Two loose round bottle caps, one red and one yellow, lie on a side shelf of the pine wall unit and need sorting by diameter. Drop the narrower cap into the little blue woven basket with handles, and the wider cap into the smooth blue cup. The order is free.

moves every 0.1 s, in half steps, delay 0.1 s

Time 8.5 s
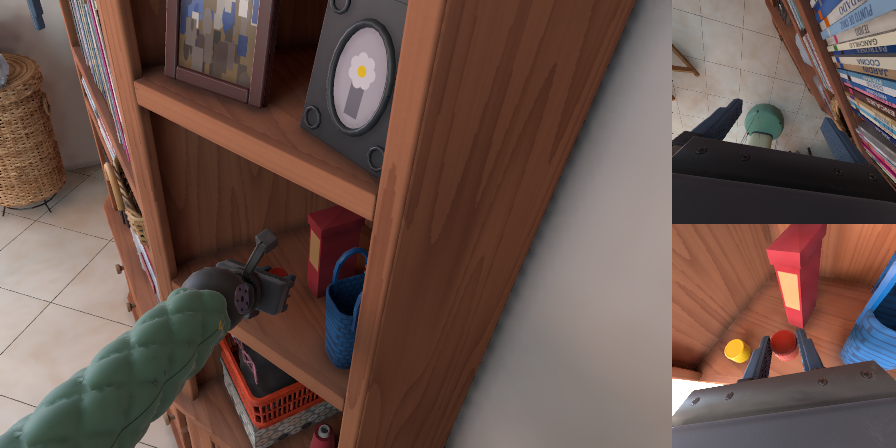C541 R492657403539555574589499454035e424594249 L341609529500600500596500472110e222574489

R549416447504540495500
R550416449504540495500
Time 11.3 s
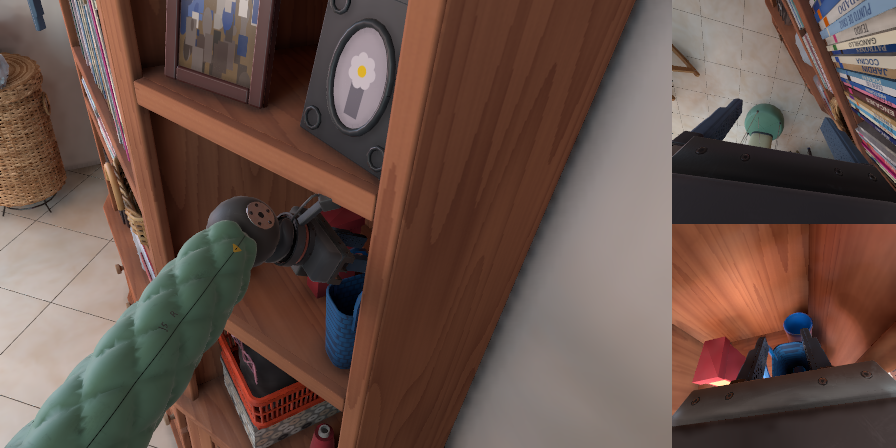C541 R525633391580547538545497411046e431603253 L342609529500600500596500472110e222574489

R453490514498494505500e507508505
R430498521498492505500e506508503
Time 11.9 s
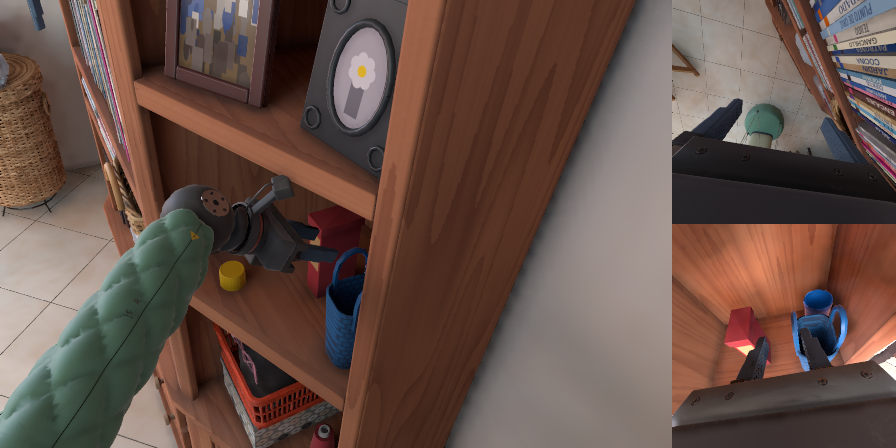C541 R502638400572554543553498415046e431603253 L341609529500600500596500472110e222574489

R421560542494488510516
R421564544492488511500
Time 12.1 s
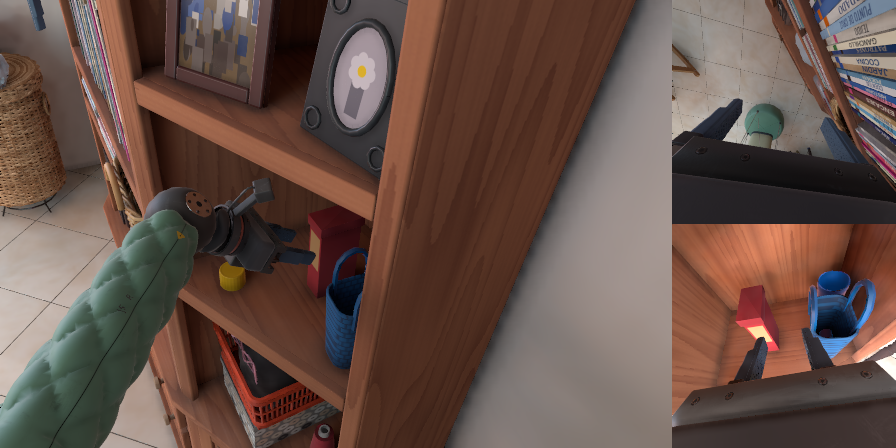C541 R494645405568558545556498417062e433604255 L342609529500600500596500472110e222574489

R420564545492488511512
R421560544494488510500
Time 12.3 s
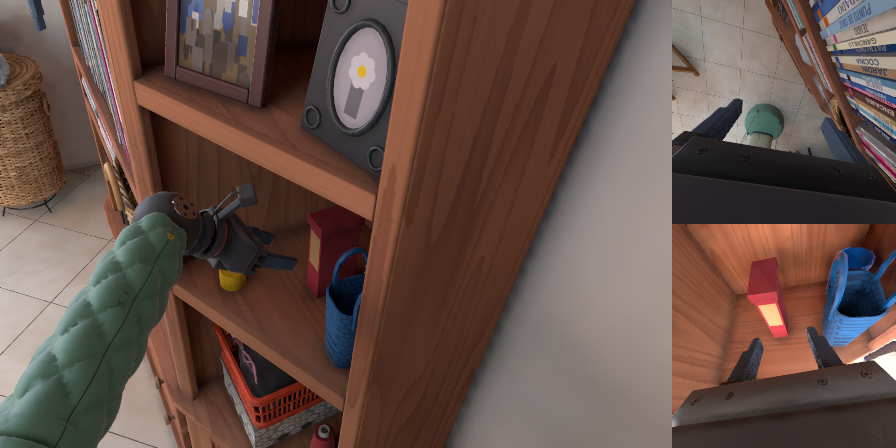C541 R486652410563562546560498420074e436605259 L342609529500600500596500472110e222574489

R421562544494488510500e539530547
R422562541492490511500
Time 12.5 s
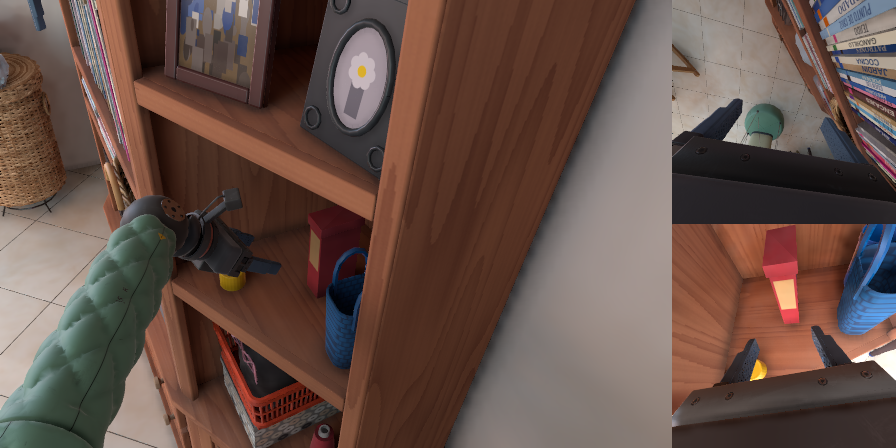C541 R478659415559565547563499423074e439607263 L342609529500600500596500472110e222574489

R424560540492490511500
R435552535494490510500
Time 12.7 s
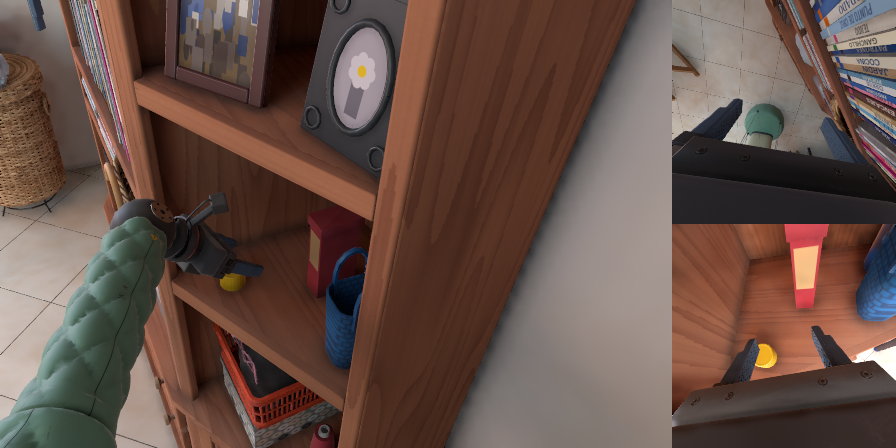C541 R470666419555569547566499425074e443610268 L342609529500600500596500472110e222574489

R445542529497492506500 L496496497
R457532521496494505500
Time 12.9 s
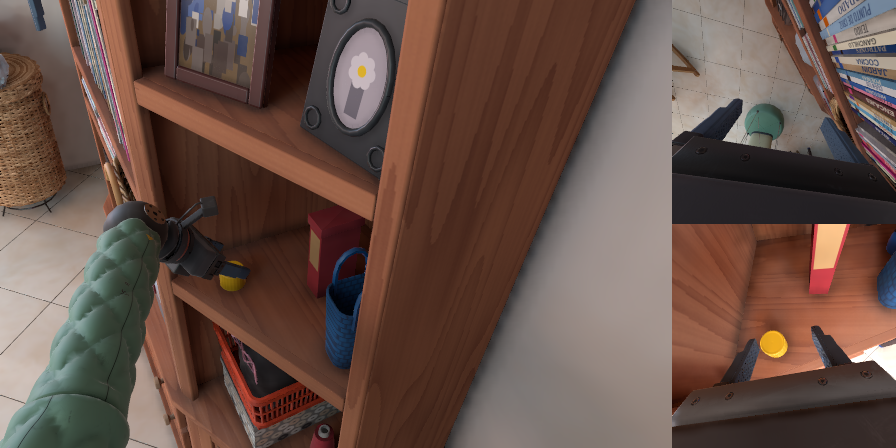C541 R466670422552571548568500427074e444611270 L342609529500600500596500472110e222574489

R469520514497496504500
R483508507499498503500
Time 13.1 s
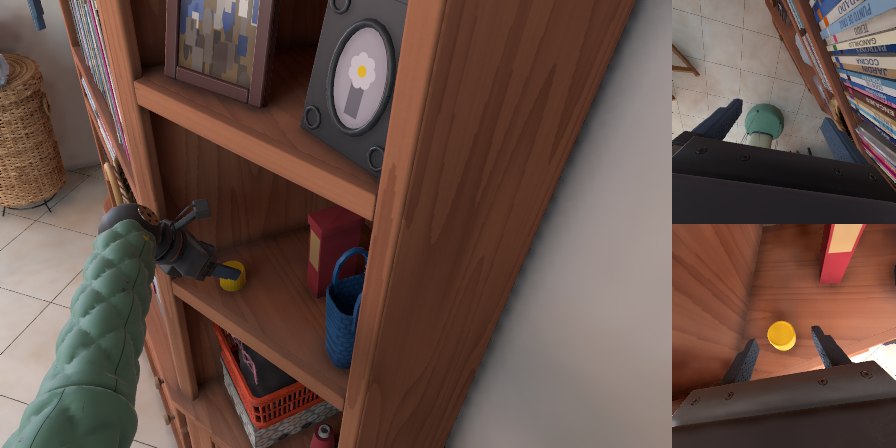C541 R461674424550572548569500428074e447613274 L342609529500600500596500472110e222574489

hold
R497496499
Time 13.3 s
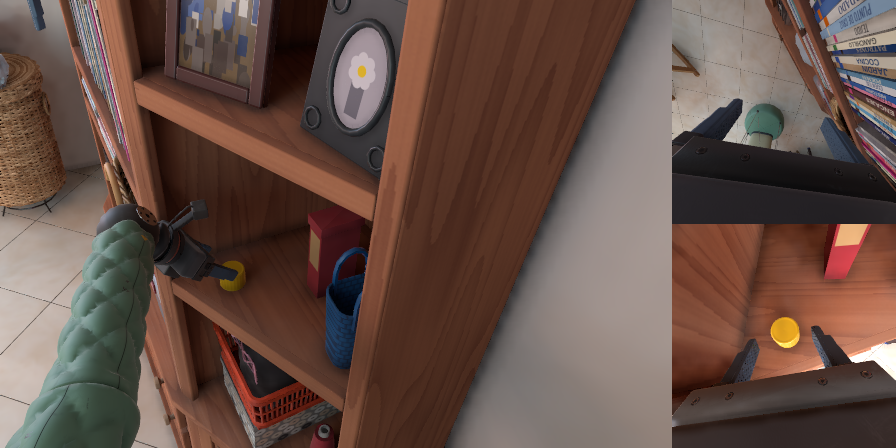C541 R461675425549573548570500428074e447613274 L342609528500600500596500472110e222574489

hold
R500498500
R506516506
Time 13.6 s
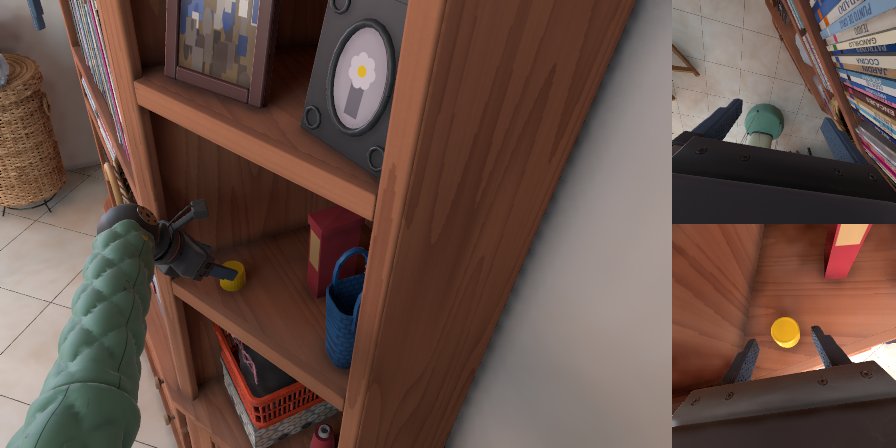C541 R461675425549573548570500428074e447613274 L342609529500600500596500472110e222574489

R512536514500498500500
R519546519
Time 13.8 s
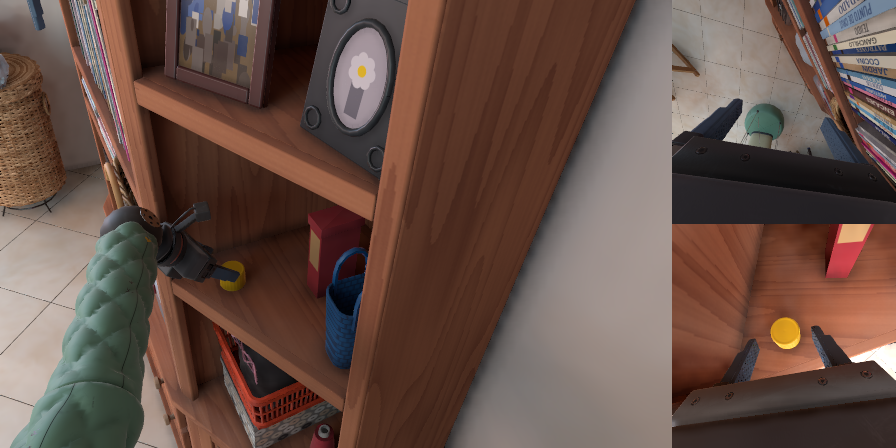C541 R462679427549573548570500429074e449614276 L341609529500600500596500472110e222574489

R519546519
R513536516
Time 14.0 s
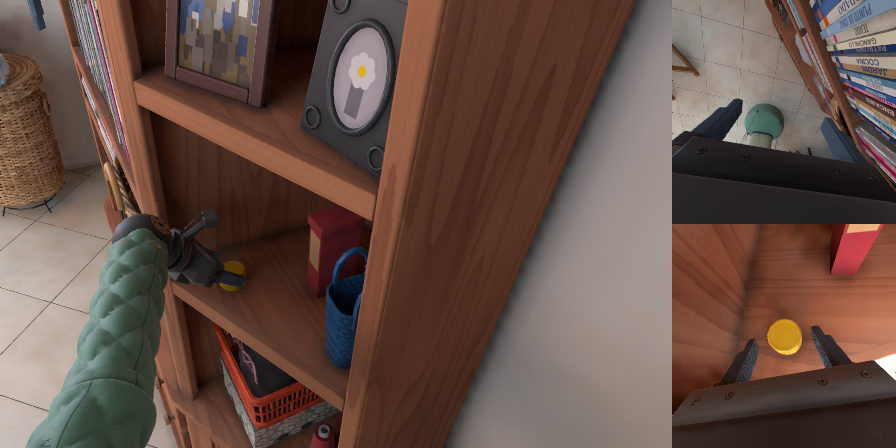C541 R465685429549573548570500429074e450616279 L342609529500600500596500472110e222574489

R507522510
R503510501
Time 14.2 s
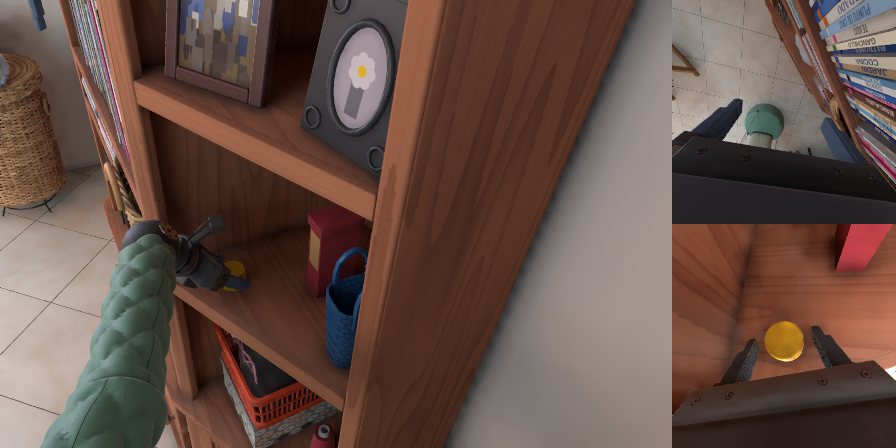C541 R466688430549573548570500429074e451617281 L342609529500600500596500472110e222574489

R499500498
hold
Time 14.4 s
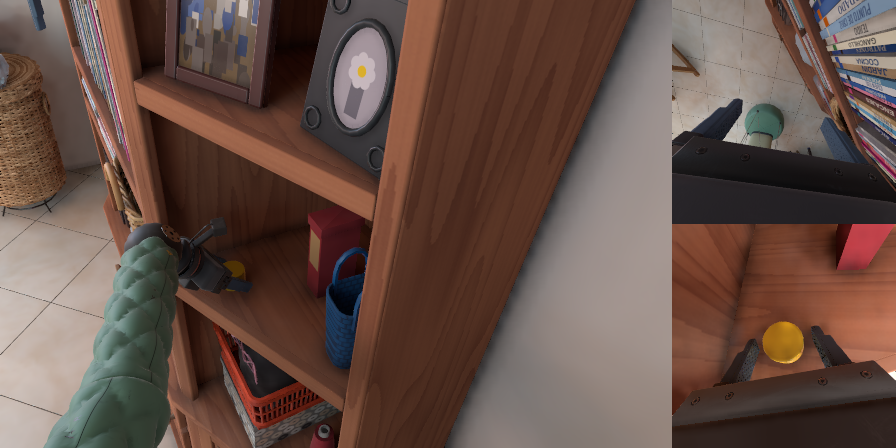C541 R466688430549573548570500429074e451617281 L342609528500600500596500472110e222574489

R497496499501500497471
hold
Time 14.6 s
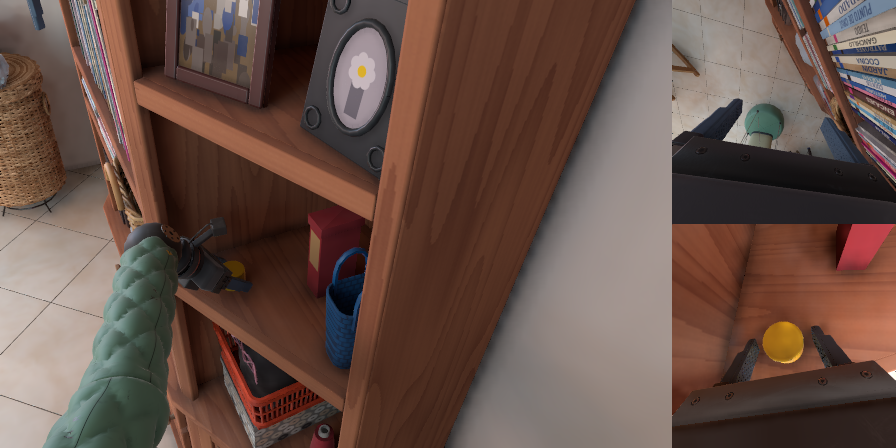C541 R466688430549572549570500429074e451617281 L341609528500600500596500472110e222574489

R497496499500500500500
hold
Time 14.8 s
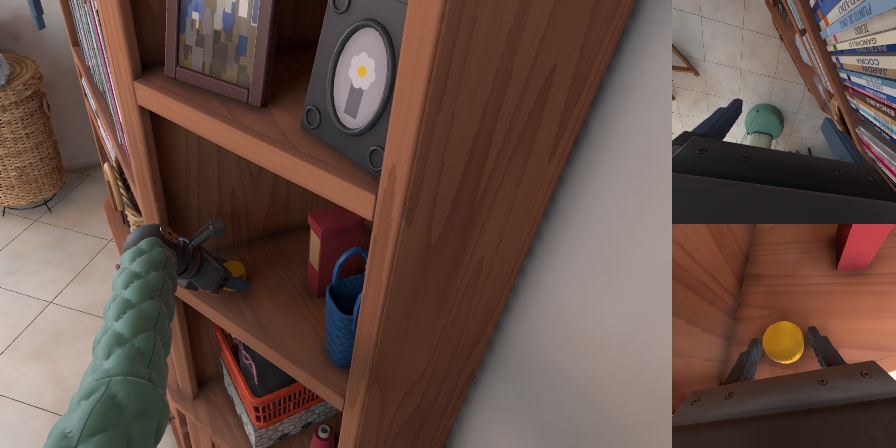C541 R466688430549572548570500429049e451617281 L342609529500600500596500472110e222574489

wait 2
R496496497500500500495
hold
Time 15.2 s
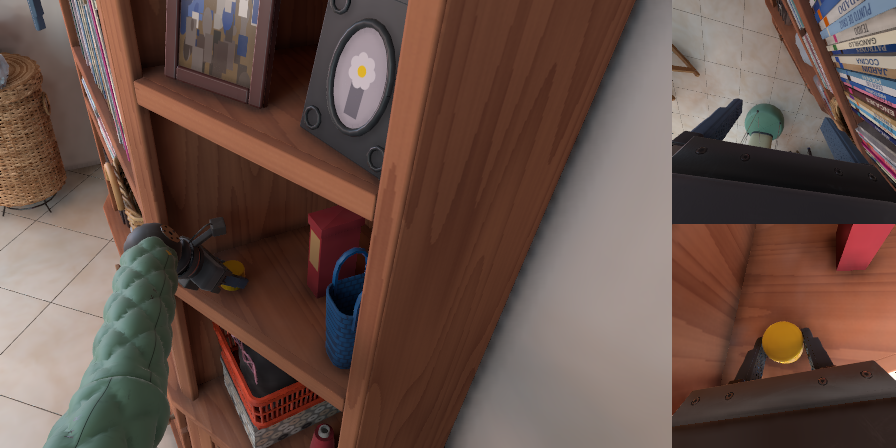C541 R466688430549572548570500429049e451617281 L342609529500600500596500472110e222574489

hold
R499496498
hold
R499494498
R503476496501502497500
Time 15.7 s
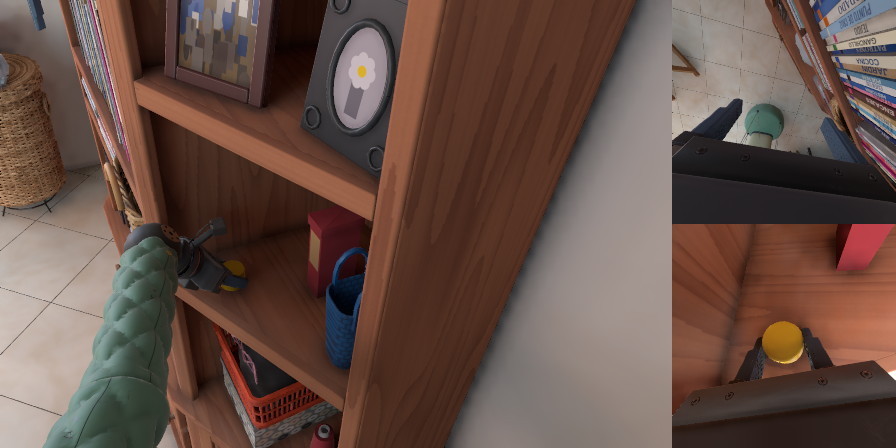C541 R466688430549573548570500429049e451617281 L342609529500600500596500472110e222574489

R512454493503504494500
R526430486506506490500e494502485
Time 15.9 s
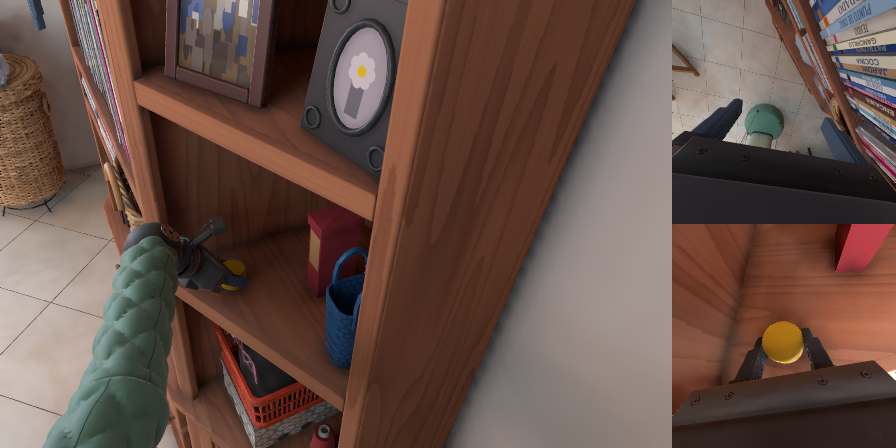C541 R467685430550572548570499428049e450616280 L342609529500600500596500472110e222574489

R541414478510510485500e489496479
R552402475511514483500
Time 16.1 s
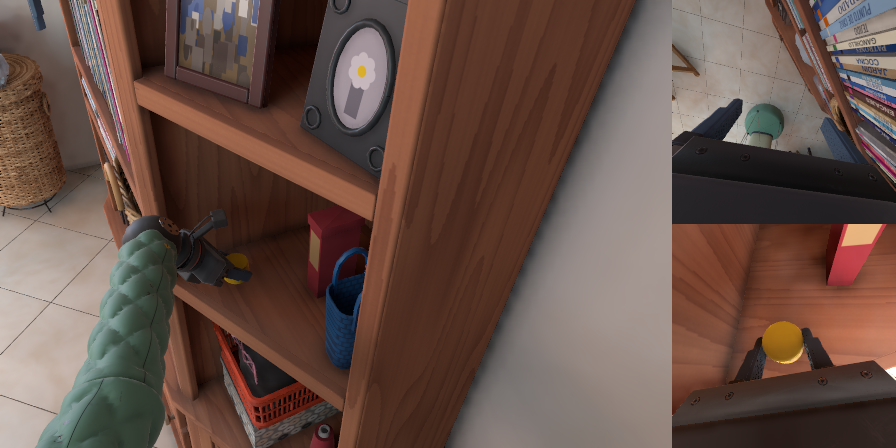C541 R471677428554568549568499427049e449615276 L342609529500600500596500472110e222573489

R557400472512516480500
R562396472513518477500
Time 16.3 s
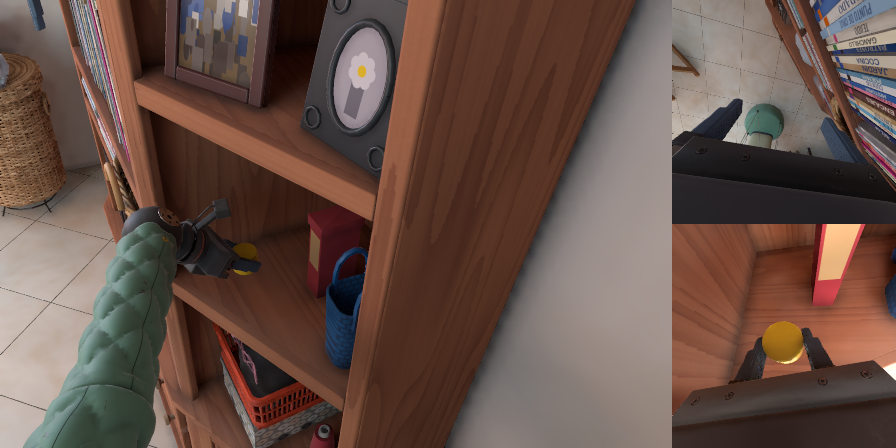C541 R477667426561563548564497423049e446613273 L341609528500600500596500472110e222574489

R565400472511518478500
R567408473511518478500
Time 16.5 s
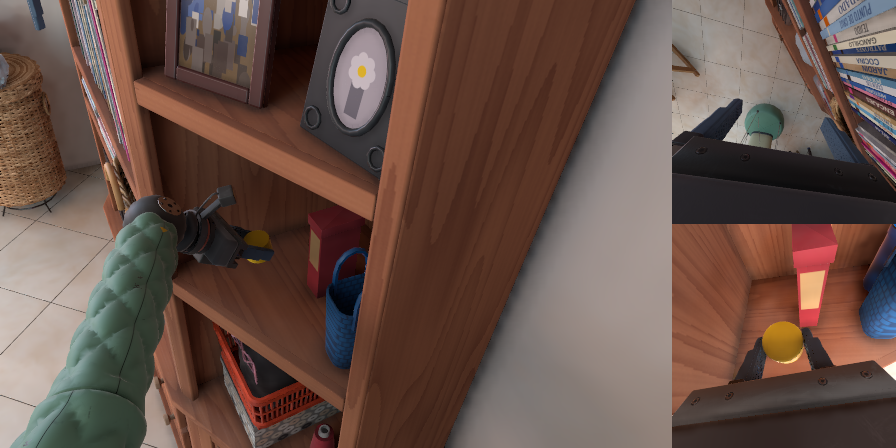C541 R484657423569555547558496419049e445612270 L342609528500600500596500472110e222574489

R571412476511518478500
R575426478511518478500
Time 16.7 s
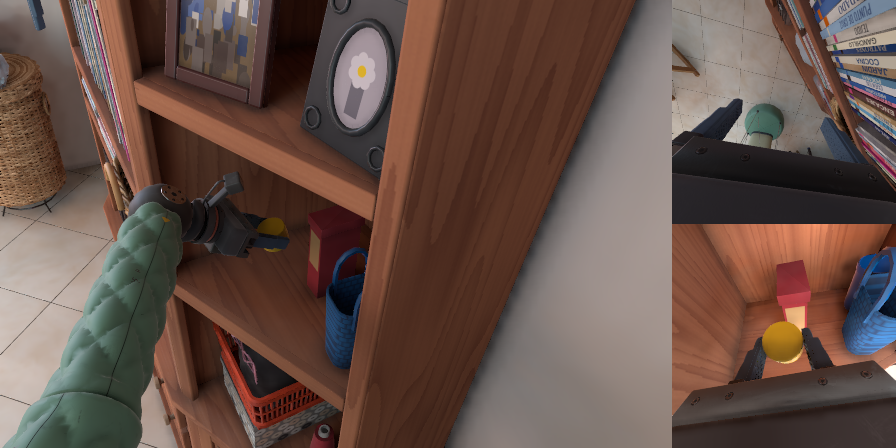C541 R491648420576548544552495415049e444611269 L342609529500600500596500472110e222574489

R580436480509518479500e513518516
R585452482508518482500
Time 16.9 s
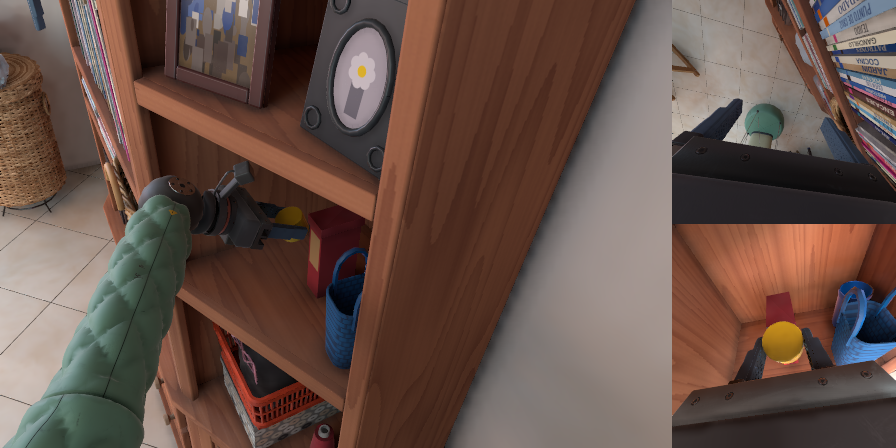C541 R500640418582540540546495411049e444612269 L342609529500600500596500472110e222574489

R594460484508520482500
R597472482507522483500
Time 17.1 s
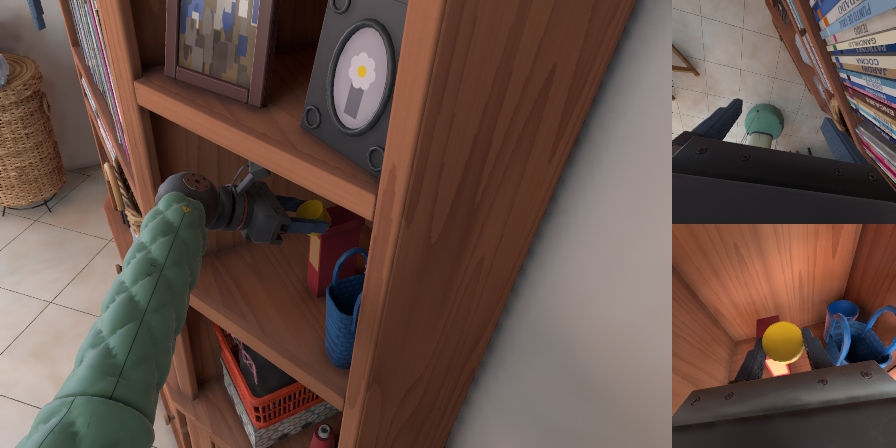C541 R510636416587534536540495408049e446614271 L342609528500600500596500472110e222574489

R597480482504522486500
R598488480500524491500
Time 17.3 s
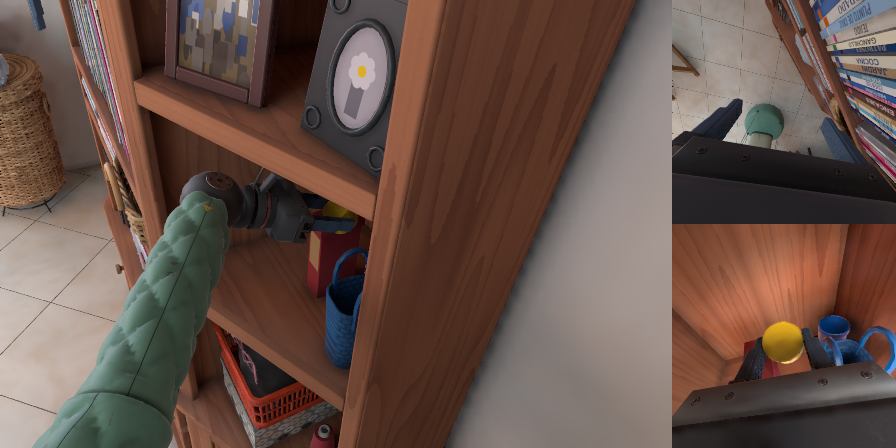C541 R520633414591528529532495405049e448615274 L342609529500600500596500472110e222574489

R599492477498528496500
R596500476497530499500
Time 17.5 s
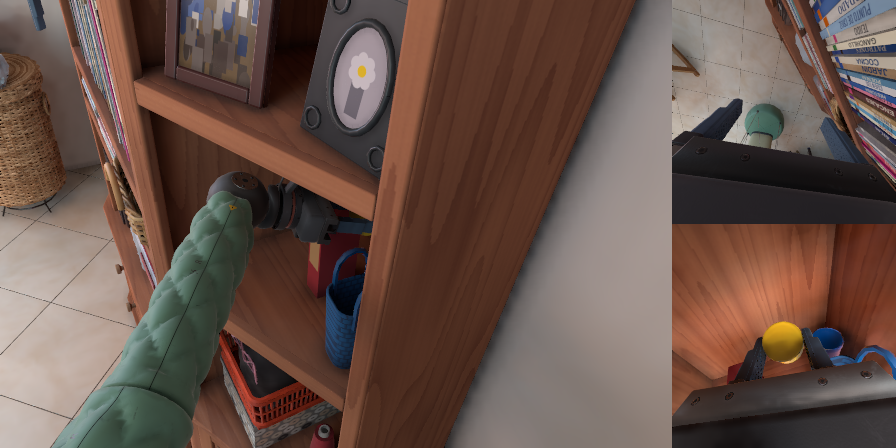C541 R532633412594526521523494403049e450617279 L342609529500600500596500472110e222573489

R586508475496532505500
R573518475492532511500
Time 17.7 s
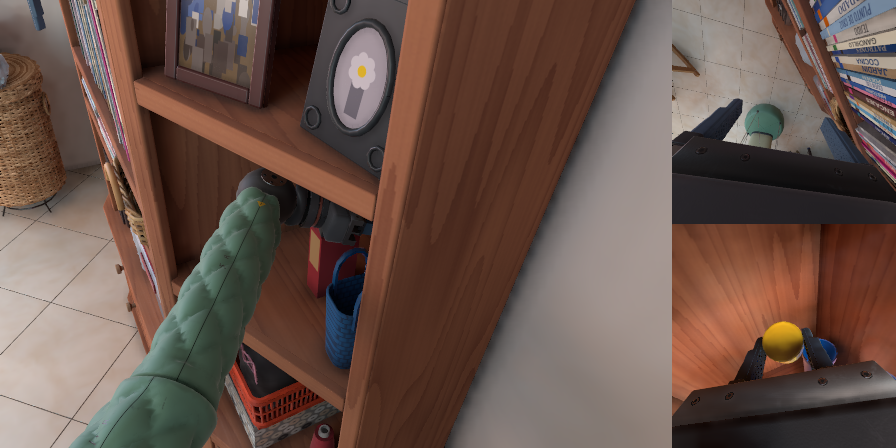C541 R542633410596527510512493401049e453621284 L342609529500600500596500472110e222573489

R558522476491530516500
R544528477491528521500
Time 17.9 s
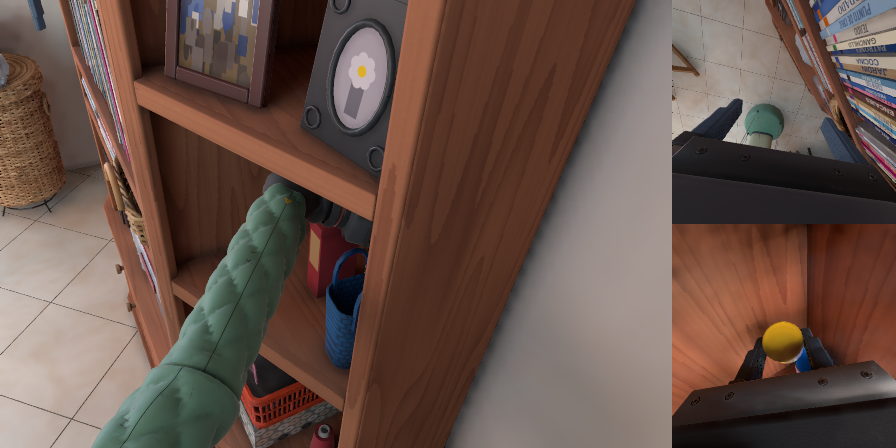C541 R550636407595532498501490401049e456624290 L342609529500600500596500472110e222573489

R531532477493528524500
R517536477494524528500
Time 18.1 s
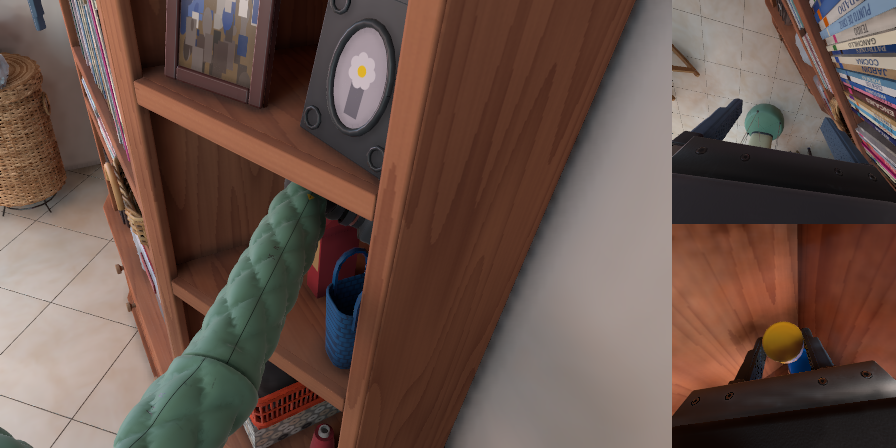C541 R555639405591539487491486401049e458627296 L342609529500600500596500472110e222573489

R507538476496522531500
R498536471499518532500
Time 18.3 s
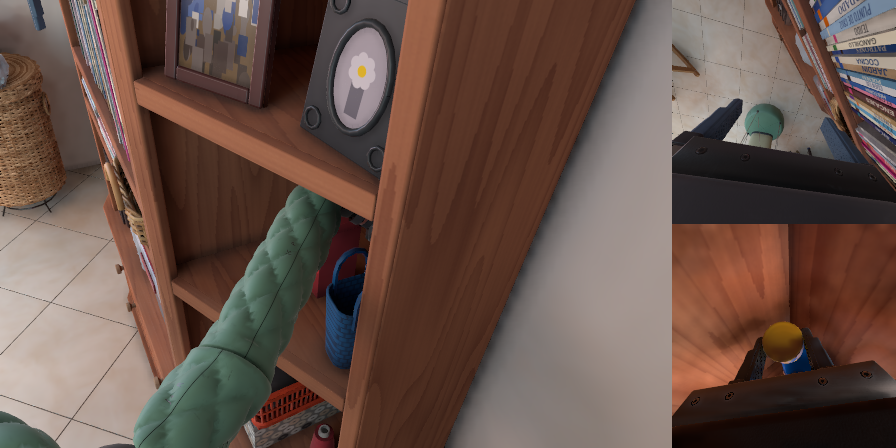C541 R557644403585548478485483403049e459629299 L342609529500600500596500472110e222573489

R493534470501514531500
R488528473502510529500
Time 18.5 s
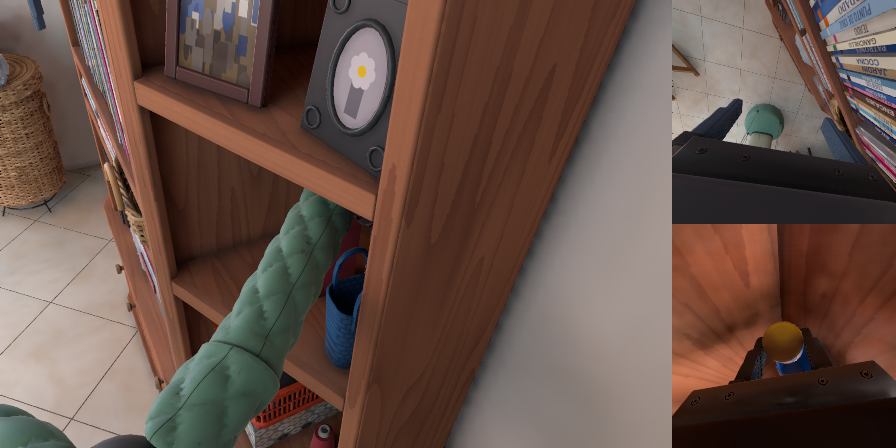C541 R557648400577558473481481404049e459630300 L342609529500600500596500472110e221573489

R488518477502506521500
R491508487502502512500
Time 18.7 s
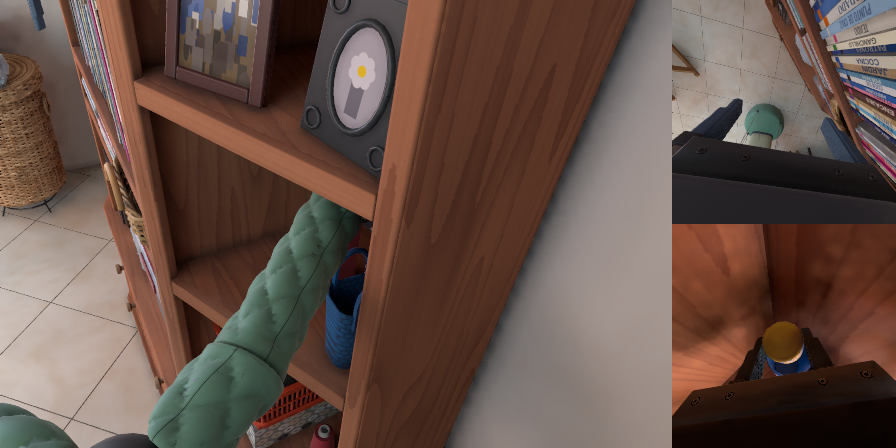C541 R556652397570566471479480404049e459630300 L342609528500600500596500472110e221573489

hold
hold
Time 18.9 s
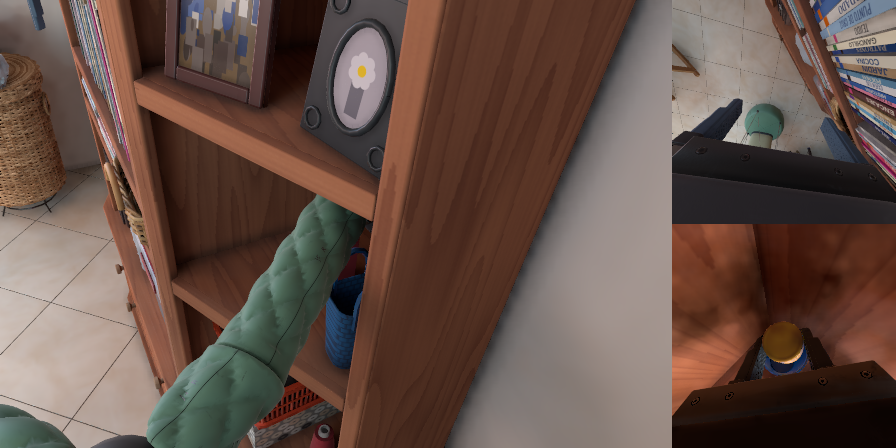C541 R555653396567568471480479404049e459630300 L342609528500600500596500472110e221573489

hold
R497494499500500500511
